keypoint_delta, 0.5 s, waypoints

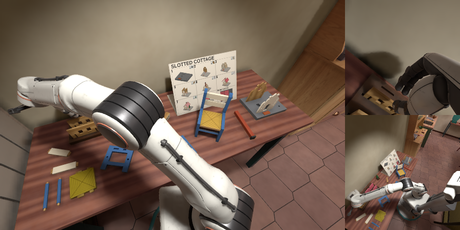R -482 583 495, 6 100 8, -39 -5 92, 22, tips 21 45 177, 33 88 179, 9 88 179, -14 57 94, -30 55 84. Base. Camera 726, 0 78 63, 100 0 0

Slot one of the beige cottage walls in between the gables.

R499550498498501504498500504t500500500m500500500r500500500l500500500 B500500500
